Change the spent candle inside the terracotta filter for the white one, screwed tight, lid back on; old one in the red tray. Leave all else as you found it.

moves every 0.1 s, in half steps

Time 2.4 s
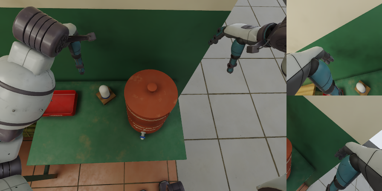C565 R583621352500600500470500595119t521486652i530630654m506630655e681627287 L444621348500600501529501404119t522514652i530370654m506370654e396633245

R500482500e505462485 L500484500498500499500e514478490
R500496500498500499500e506478489 L500498500e513496493
L500506500e509506499
hold
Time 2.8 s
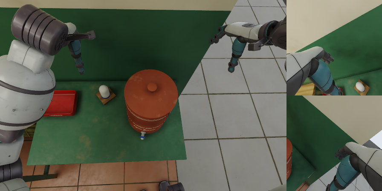C565 R583621352501600499470501595119t521486652i530630654m506630655e682622285 L444622348500600500529500404119t522514652i530370654m506370654e399632243

R499496502
L500494500
hold
R485496493502498501500t500503501i500497501m500496500
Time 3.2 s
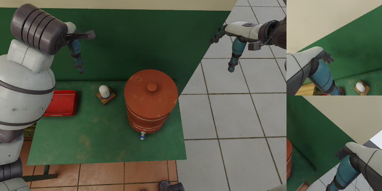C565 R583620352500600499470501595119t521486652i530630654m506630655e682622285 L444621348500600500529500404119t522514652i530370654m506370654e399632244

R461496484502494501500t500507501i500493501m500493500
R436496471502488501500t500510501i500490501m500490500
R415496463502484501500t500511500i500489500m500489500
R406496458502484501500t500510500i500490500m500489500
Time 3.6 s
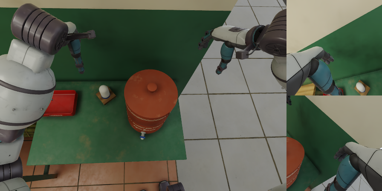C565 R568620345500600501461499592099t522498653i530617655m506618654e673626292 L444621348500600500529500404119t522514652i530370654m506370654e399632244

R404494457501484503500t500510500i500490500m500489500e440504559
R406494458501482503500i500490500m500489500e445492556
R406494458501482503500t500506500i500496500m500495500e438494556
R404494457501484503500t500505500i500496500m500495500e438484556
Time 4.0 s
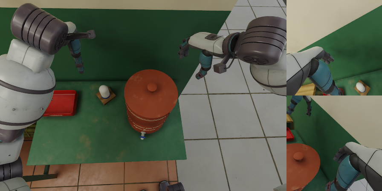C565 R547619336499600502450498586080t522507653i530607655m506608654e660627305 L444621348500600500529500404119t522514652i530370654m506370654e399632244

R404496457501484503500t500501500i500501500m500499500e431488554
R404496457501482503500t500508500i500494500m500496500e431484552
R404498457501482503500t500501500i500499500m500499500e429482551
R411500462501484503500t500506500i500497500m500498500e425494544
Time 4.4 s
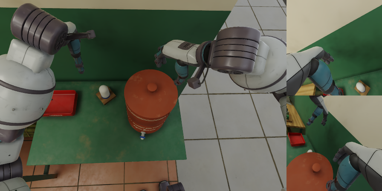C565 R526618327498600504439496579073t522512653i530604655m506605655e644623317 L444621348500600500529500404119t522514652i530370654m506370654e399632244

R419508464501484503500t500499500i500501500m500501500e426512529
R441520473501488503500
R471530487
R491528495
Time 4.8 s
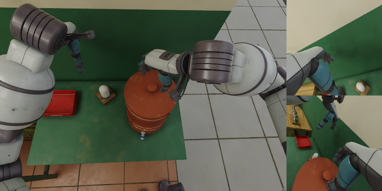C565 R515623322497600504434495575073t522512653i530605655m506605654e633626321 L444621348500600500529500404119t522514652i530370654m506370654e399632244

R501512498
hold
hold
R499504502t500501500
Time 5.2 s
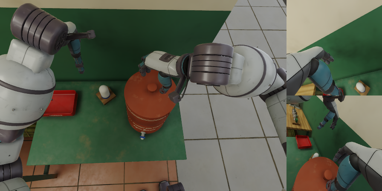C565 R515624322496600504434495575074t522511653i530605655m506605654e633628320 L444621348500600500529500404119t522514652i530370654m506370654e399632244

R498522499t500504500i500497500m500496500
R498542499t500505500i500493500m500493500
R500554500t500505500i500491500m500495500
R500556500t500504500i500496500m500495500
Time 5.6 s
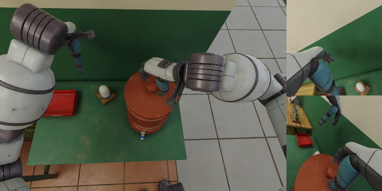C565 R515634322497600504434495575062t522516653i530597655m506600655e635632317 L444621348500600500529500404119t522514652i530370654m506370654e399632244

R498548499t500504500i500496500m500495500
R500538500
R500522500i500497500m500499500
Rt500510499i500492499m500497499
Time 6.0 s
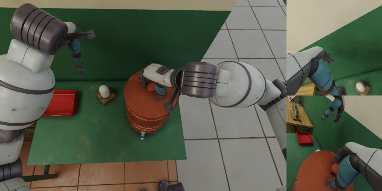C565 R515640322496600504434495575056t522519653i530595655m506596655e638636313 L444621348500600501529500404119t522514652i530370654m506370654e399632244

R500500500t500502500i500500499m500499500
Ri500502500m500499500
Rt500499500i500499500m500499500 Lt500499500i500501500m500502500
Rt500504500m500496500 Lt500495501i500505501m500505500
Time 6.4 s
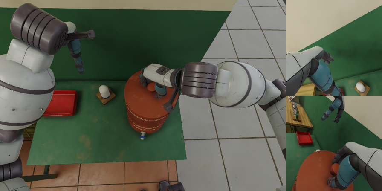C565 R515640322496600504434495575051t522523653i530593654m506594654e638636313 L444621348500600500529500404119t522513652i530371654m506371654e399632244

Ri500495500m500495500 Lt500492501i500508501m500509500
Rt500504500i500496500 Lt500490501i500510501m500510500
Rt500504500i500496500m500495500 Lt500489500i500510500m500511500
Ri500496500m500495500 Lt500489500i500510500m500511500
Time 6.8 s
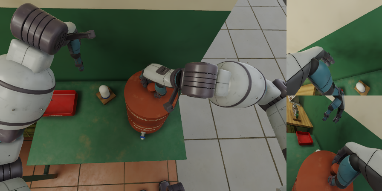C565 R515640322496600504434495575040t522528653i530587654m506588654e638636313 L444621348500600500529500404096t522500653i530384655m506383654e399632244

Rt499503500i500496500 Lt499496500i500501500m500501500
Rt499503500i500496500m500495500 Lt500494500i500503500m500503500
Rt500504500i500496500m500495500 Lt500497500i500501500
Rt500504500i500496500 Lt500496500i500503500m500505500
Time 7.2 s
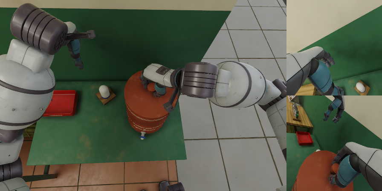C565 R515640322496600504434495575030t521531653i530582654m506582654e638636313 L444621348500600500529500404086t522494653i530388655m506387654e399632244

Rt500504500i500496500m500495500 Li500504500m500505500
Rt500504500i500496500m500495500
Rt500504500i500496500 Lt500495500i500502500m500501500
Rt500499500i500501500m500495500 Lt500488500i500505500m500503500
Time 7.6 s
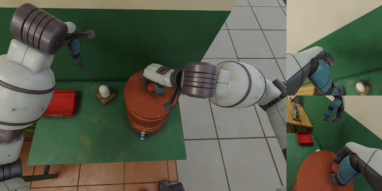C565 R515640322497600504434495575023t521535653i530579655m506577654e638636313 L444621348500600500529500404080t521491653i530391655m506391654e399632244

Rt500499500i500501500m500495500 Lt500499500i500499500m500501500
Rm500495500 Lt500503500i500500499
Rt500507499i500495499m500500499 Li500499500m500499500
Rt501511497i500493498m500499498
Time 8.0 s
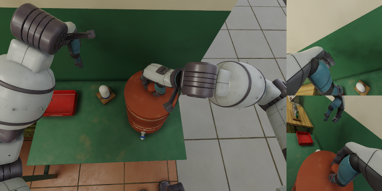C565 R515640322497600504434495575022t521534653i530579654m506575655e638636313 L444621348500600500529500404079t521491653i530392655m506392654e399632244

R501496498t501509498i500494499
R500476500t501509498i500494499m500498499 Lt500501500
R500450500t501509498i500493498m500497499
R508432502t501511497i500492497m500496498e492460527
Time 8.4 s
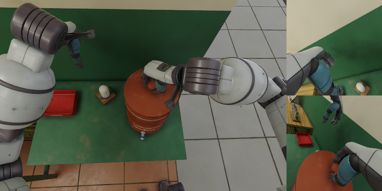C565 R515634322496600504434495575020t522536653i530578655m506575654e637634315 L444621348500600500529500404080t521492653i530392655m506392654e399632244

R522428503t501513497i500491497 L501500496500502500500
R554444509t501515496i500491497m500495498 L510500495500514500500
R583466516t501515496i499490497 L521500492500528500500
R600484521 L536500486500546500500
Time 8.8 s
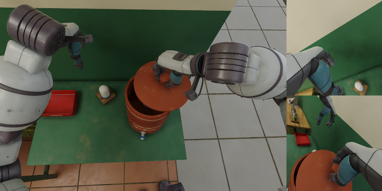C565 R528625325496600504434494575019t522537653i530577654m506575654e646626314 L447621347500600500514500401080t521492653i530392655m506392654e398632243

R605490520 L547498483500562500500
R605492520 L555500479500574500500
R603492520 L557502478498582499500
R603494520 L557502478499584497500
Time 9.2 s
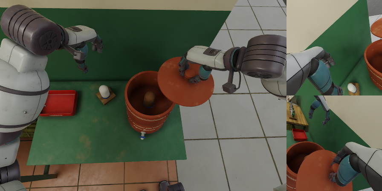C565 R551624329496600504434494575019t522537653i530577654m506574654e673618297 L458621343499600500459500409080t521492653i530392655m506392654e397632241

R602494522e615414400 L559500479499584497500
R598494521 L557500478499578497500
R591492518 L552502481499572497500
R585494516 L548502481498570499500
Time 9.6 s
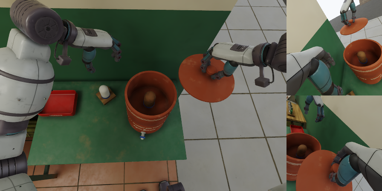C565 R572624334496600504434495575019t522537653i530577654m506574654e695597276 L470621339500600501416500446080t521492653i530392655m506392654e401632247

R579494516 L545502483498566499500
R577492516500500500500 L545502483498564499500
R587492517e526364410 L550504482498570499500e526480550
R595492517500500500500e516378409 L557508480498580499500e511448552
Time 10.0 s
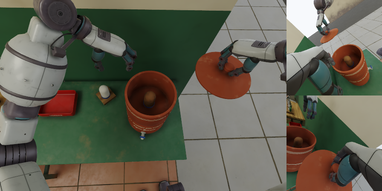C565 R590624338497600504434495575019t522537653i530577654m506574654e705567256 L481622335500600501400500496080t521492653i530392655m506392654e407630256

R585492516e506408427 L561512479497584501500e507430552
R562494511e500440452 L560512477497584501500e508418555
R531496508e499472477 L559516479498584499500e511410558
R510496503 L559516479498584499500e521404561
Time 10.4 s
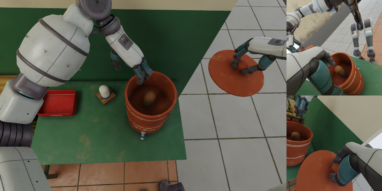C565 R601624340496600504434495575019t521537653i529577654m506574654e706553244 L494625330500600501417499556080t521492653i530392655m506392654e408613268

L559514479498584499500e532400565
L559514479498584499500e543396564
L560516477500584500500e554394563
R501492498 L560512477500584500500e563390560
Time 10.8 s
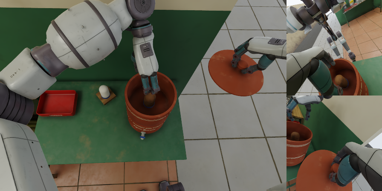C565 R601624340497600504434495575019t522537653i529577654m506574654e706553244 L507629326500600500468500595080t521492653i530392655m506392654e417591282

L553520479499584502500e571392556
L545528483500582500500e575392549
L529540488500574500500e568406536
L513546493500564500500e559422525
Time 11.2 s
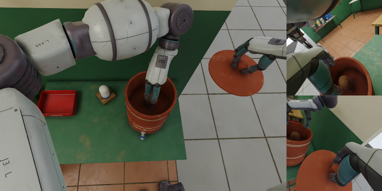C565 R601624340497600504434495575019t522537653i529577654m506574654e706553244 L516637323500600500526500597080t521492653i530392655m506392654e433569292

L501540496500548500500e542438513
L498528499500532500500e531452508
L498514499501516498500e516474503
L501504498501506498500
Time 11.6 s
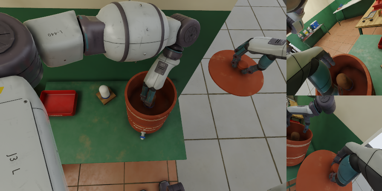C565 R601624340496600504434495575019t522537653i529577654m506574654e706553244 L515642322500600499546500589080t521492653i530392655m506392654e440559294

Rt500515496
hold
hold
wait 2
R499494497
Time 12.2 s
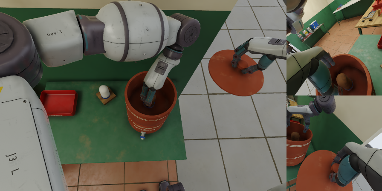C565 R601624340496600504434495575019t521537653i529577654m505575654e706553244 L516642322500600500546500589080t521492653i530392655m506392654e440559294

hold
hold
hold
L498526499t500497500i500502500m500503500
L499552497t500495500i500506500m500505500e504530508
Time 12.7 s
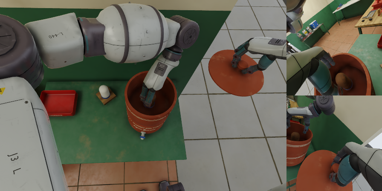C565 R601624340496600504434495575019t521537653i529577654m505575654e706553244 L515646322500600500546500589078t521491653i530393655m506393654e440560294

L499568497i500509500e506534508
L500568500t500496500i500504500m500505500e508536509
L500562500t500496500i500504500m500505500e505532506
L499552496t500496500m500505500
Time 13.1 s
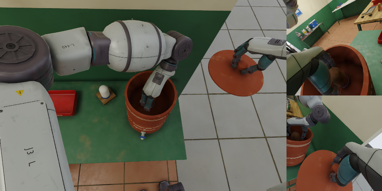C565 R601624340497600504434495575019t521537653i529577654m505575654e706553244 L515660322500600499546500589066t521486653i530400655m506399655e441568296

L499524497502500501500t500496500
L501508498t500498500i500502500m500501500
Lt500493499i500506499m500503499
Lt500501500i500501500m500501500
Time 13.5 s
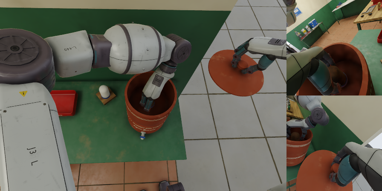C565 R601624340496600504434495575019t521537653i529577654m505575654e706553244 L515662322500600500546500589057t522481653i530404654m506402654e441570297

Lt500499500i500501500m500501500
Lt500498500i500503500m500504500
Lt500495500i500505500
Li500505500m500505500
Lt500496500i500505500m500504500
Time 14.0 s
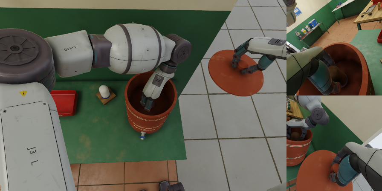C565 R601624340496600504434495575019t521537653i529577654m505575654e706553244 L515662322500600500546500589051t522478653i529408655m506407654e441570297

Lt500501500i500505500m500504500
Li501500500m500504500
Lm500504500
Lm500504500
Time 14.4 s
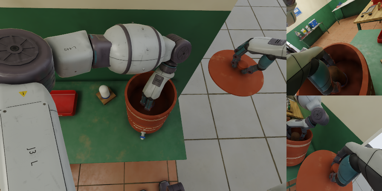C565 R601624340496600504434495575019t521537653i529577654m505575654e706553244 L515662322500600500546500589049t521479653i530408655m506412654e441570296

Lm500504500
Lt500494500i499505500m500501500
Lt501481497i499512497m500505498
Lt502470494i499519496m500508497
Lt503469493i500520495m500510497
Lt503468492i500521495m500511497
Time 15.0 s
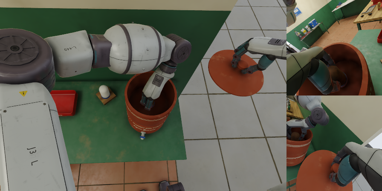C565 R601624340496600504434495575019t521537653i529577654m505575654e706553244 L515662322500600500546500589043t521475653i530410654m506413654e441570297

Rt502514496 Li500522495e494518498
Le487536496
Le487544496
Le490538497
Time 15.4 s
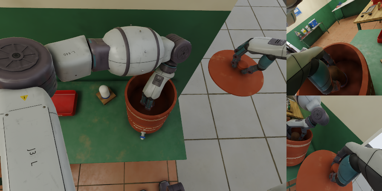C565 R601624340496600504434495575019t521537653i529578654m505575654e706553244 L515662322500600500546500589043t521475653i531411655m506414654e439576296

L499504497
L499508497500498500500e502496501
L500508500500492500500e502492501
L500508500500484500500e496500499
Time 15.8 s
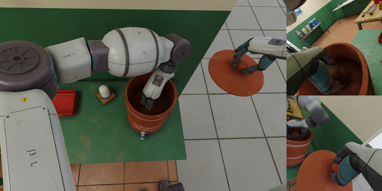C565 R601624340496600504434495575019t521537653i529578654m505575654e706553244 L515662322500600500543500590043t521475653i531411655m506414654e439577296

L498506499500476500500
L500506500500470500500
L500506500500460500500
L501506498500450500500t509469492m501512496e471512485
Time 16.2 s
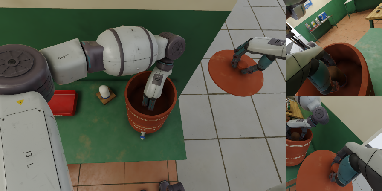C565 R601624340496600504434495575019t521537653i529578654m505575654e706553244 L515662323499600500523500597042t516475653i532412655m505413654e436579294

L501506498501438498500
L501506498501426498500
L498504499501412498500t509468492i497521494
L498502499501400498500e419520445
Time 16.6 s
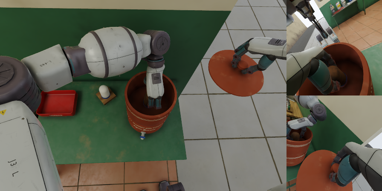C565 R601624340496600504434495575019t521537653i529578654m505575654e706553244 L516662323499600501470499595042t521476653i531411655m506414654e425582288

L496500499499394497500e413508437
R499492497 L497500497499394497500m500509497
L497500497501394498500e418486428
L497500495501398498500
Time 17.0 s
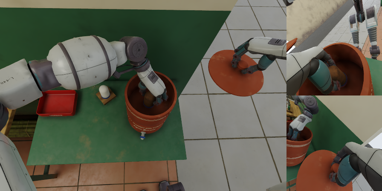C565 R601624340496600504434495575019t521537653i529578654m505575654e706553244 L515662323498600500411499546042t522476653i530411655m505415654e408581275

L497500495501412496500e445462443
L497500495501426496500
L499500496503432499500
L500500494503440499500e488438479
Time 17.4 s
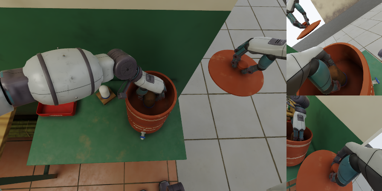C565 R601624340496600504434495575019t521537653i529578654m505575654e706553244 L515662323499600500401499488042t522476653i530411655m505415654e400572266

L500500494501448498500
L500500494500452500500t504468491e497462491
L500500492500454500500e488506486
L502500492501450498500e476554478
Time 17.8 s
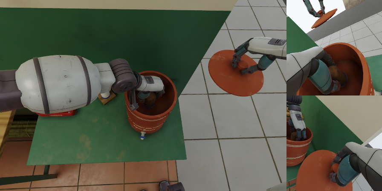C565 R601624340496600504434495575019t521537653i529578654m505575654e706553244 L515662323499600499412499452042t521476653i530411655m505415654e398565263

L502500492501442498500e476584478
L502500494502438501500e485576487
L502500494502434501500
L504500495502426501500
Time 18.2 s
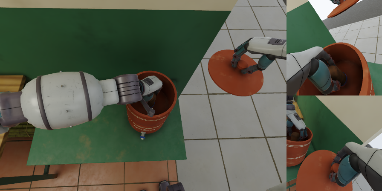C565 R601624340497600504434495575019t521537653i529578654m505575654e706553244 L515662323500600500442500418042t522475653i530410655m505414654e395580260

L506498495500416500500e530544537
L506498495500408500500
L506498495501402503500e570542572
L505498497501396503500e587540582
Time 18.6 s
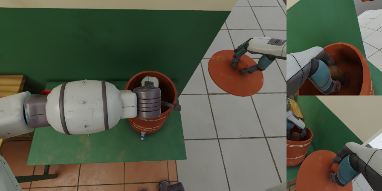C565 R601624340497600504434495575019t521537653i530578654m505575654e706553244 L514662323501600500507499400042t522475653i530410655m505414654e404591270

L507498498499396502500t503469492m502510497
L507498498499400504500e595552570
L506498500499408504500e591532562
L506498500499416504500e581468563
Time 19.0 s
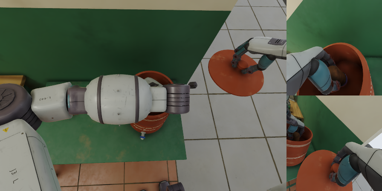C565 R601624340497600504434495575019t521537653i530578654m505575654e706553244 L515662323501600500573499431043t520475653i530411655m505414654e422600284

L504498499499426504500e570426558
L504498499499442502500e554434540
L504498501499470502500
hold
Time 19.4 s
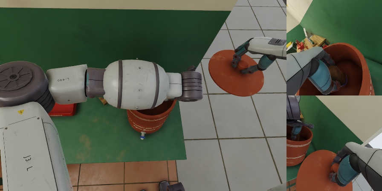C565 R601624340497600504434495575019t521537653i530578654m505575654e706553244 L515662322500600500594500467043t520475653i530410655m505414654e432589292

L503498499500498500500
Le503492503
hold
hold
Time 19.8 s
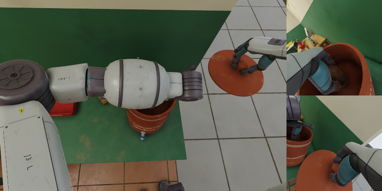C565 R601624340497600504434495575019t521537653i530578654m505575654e706553244 L515662322500600500595500467043t520475653i530410655m505414654e433588292

L502498501t503481496i499514497m501506498e505488504
L502498501500498500500t500497500i500502500m500501500e507482504
Lt500501500i500499500m500499500e507486504
hold
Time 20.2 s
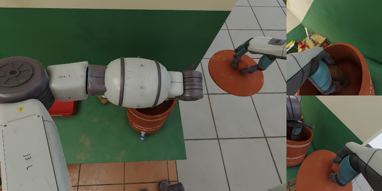C565 R601624340497600504434495575019t521537653i530578654m505575654e706553244 L515662322500600500595500468046t520477653i530409655m505412655e433586293

Lt501500500i500500499m500500499
Lt501501500i500500499m500499500
Lt501504500i500497500m500497500
L501500498500502500500t501507500i500493500m501491500
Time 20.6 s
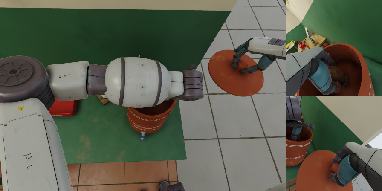C565 R601624340497600504434495575019t521537653i529578654m505575654e706553244 L515662323500600500595500468051t521479653i530406654m505409655e434586293

L499500497500520500500t501504500i500493500m501490499
L496500499500542500500i500497500m501494500
L496498499500564500500t500499500i500501500m500499500e460456479
L499498497501578498500
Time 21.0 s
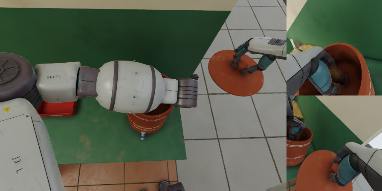C565 R601624340496600504434495575019t521537653i530578654m505575654e706553244 L515662323499600500577500436059t521482653i530402654m506402654e429581291

L499498497501588498500t500499500e434450456
L499500497501596498500m500501500
L499498497501600498500e417458432
L499498497499600497500
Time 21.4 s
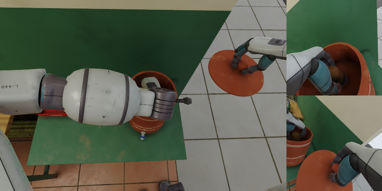C565 R601624340496600504434495575019t521537653i530578654m505575654e706553244 L515662323499600500516500401058t521481653i530403654m506403654e414571280

L499496497499598497500e423464425
L497500497499598496500e436460430
L498498499499592496500
L498498499499586496500e485434468
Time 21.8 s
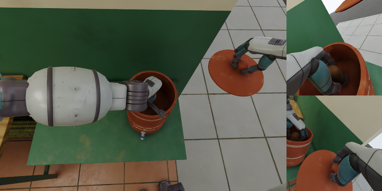C565 R601624340496600504434495575019t521537653i530578654m505575654e706553244 L515662322498600500447499415058t521481653i530403654m506403654e402562267

L500500500499568496500
L501496503499542496500
L500498500499526497500
L498498499498522499500
